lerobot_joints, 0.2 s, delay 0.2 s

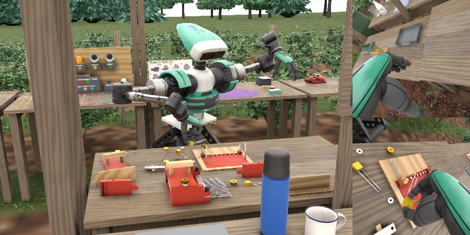R joints 78 101 -66 107 130 -84 -82, 359 -399 952, 1 -1 -100, 6 100 -1, 8, tips 15 31 124, 15 62 125, 7 45 62, -10 43 56, -22 42 51. L joints 121 68 -70 121 88 -98 51, 441 231 1153, 0 0 -100, -100 0 0, 96, tips 15 12 123, 21 -106 124, 4 -106 125, -13 -107 122, -28 -104 102. Torso joints 206. Base. Camera 1408 -1510 1505, -69 67 -28, 71 71 -3
{"right_j1.pos": 77.6, "right_j2.pos": 100.8, "right_j3.pos": -66.3, "right_j4.pos": 106.9, "right_j5.pos": 130.4, "right_j6.pos": -83.9, "right_j7.pos": -81.7, "right_grip.pos": 8, "right_thumb_x.pos": 15.1, "right_thumb_y.pos": 30.9, "right_thumb_z.pos": 123.7, "right_index_x.pos": 15.4, "right_index_y.pos": 62.3, "right_index_z.pos": 124.7, "right_middle_x.pos": 6.7, "right_middle_y.pos": 45.2, "right_middle_z.pos": 62.3, "right_ring_x.pos": -10.0, "right_ring_y.pos": 43.0, "right_ring_z.pos": 55.8, "right_little_x.pos": -21.8, "right_little_y.pos": 41.7, "right_little_z.pos": 51.1, "left_j1.pos": 120.9, "left_j2.pos": 68.2, "left_j3.pos": -69.9, "left_j4.pos": 120.7, "left_j5.pos": 87.7, "left_j6.pos": -97.6, "left_j7.pos": 51.4, "left_grip.pos": 100, "left_thumb_x.pos": 15.1, "left_thumb_y.pos": 12.0, "left_thumb_z.pos": 123.1, "left_index_x.pos": 21.1, "left_index_y.pos": -105.7, "left_index_z.pos": 124.2, "left_middle_x.pos": 4.0, "left_middle_y.pos": -106.2, "left_middle_z.pos": 125.3, "left_ring_x.pos": -12.5, "left_ring_y.pos": -106.9, "left_ring_z.pos": 121.5, "left_little_x.pos": -28.1, "left_little_y.pos": -104.4, "left_little_z.pos": 102.2, "t1.pos": 206.0, "forward.pos": 0.0, "left.pos": 0.0, "turn_left.pos": 0.0}

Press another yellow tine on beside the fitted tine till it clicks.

{"right_j1.pos": 76.7, "right_j2.pos": 83.1, "right_j3.pos": -63.6, "right_j4.pos": 106.8, "right_j5.pos": 124.7, "right_j6.pos": -97.8, "right_j7.pos": -94.1, "right_grip.pos": 0, "right_thumb_x.pos": 17.2, "right_thumb_y.pos": 49.0, "right_thumb_z.pos": 117.8, "right_index_x.pos": 18.2, "right_index_y.pos": 44.8, "right_index_z.pos": 118.6, "right_middle_x.pos": 6.7, "right_middle_y.pos": 45.2, "right_middle_z.pos": 62.3, "right_ring_x.pos": -10.1, "right_ring_y.pos": 43.2, "right_ring_z.pos": 55.6, "right_little_x.pos": -21.3, "right_little_y.pos": 41.0, "right_little_z.pos": 51.2, "left_j1.pos": 120.9, "left_j2.pos": 68.2, "left_j3.pos": -69.9, "left_j4.pos": 120.7, "left_j5.pos": 87.7, "left_j6.pos": -97.5, "left_j7.pos": 51.3, "left_grip.pos": 100, "left_thumb_x.pos": 15.1, "left_thumb_y.pos": 12.0, "left_thumb_z.pos": 123.1, "left_index_x.pos": 21.1, "left_index_y.pos": -105.7, "left_index_z.pos": 124.2, "left_middle_x.pos": 4.0, "left_middle_y.pos": -106.2, "left_middle_z.pos": 125.3, "left_ring_x.pos": -12.5, "left_ring_y.pos": -106.9, "left_ring_z.pos": 121.5, "left_little_x.pos": -28.1, "left_little_y.pos": -104.4, "left_little_z.pos": 102.2, "t1.pos": 206.0, "forward.pos": 0.1, "left.pos": 0.1, "turn_left.pos": 0.0}
